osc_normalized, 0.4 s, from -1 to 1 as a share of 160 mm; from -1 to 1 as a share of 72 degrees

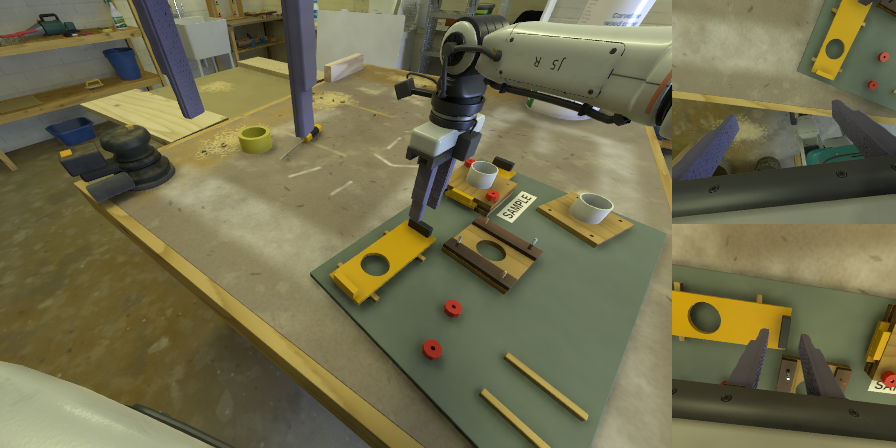R 570 -2 972, 0 0 -100, 87 -50 0, 42. L 385 216 1190, 0 0 -100, 0 -100 0, 128. Base. Camera 148 28 1300, 68 24 -69, 33 -94 0

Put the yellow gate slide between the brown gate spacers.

[-0.003, 0.003, -0.035, -0.004, 0.002, -0.001, 0.35, 0.000, 0.000, 0.000, 0.000, 0.000, 0.000, -1.00, 0.000, 0.000, 0.000]
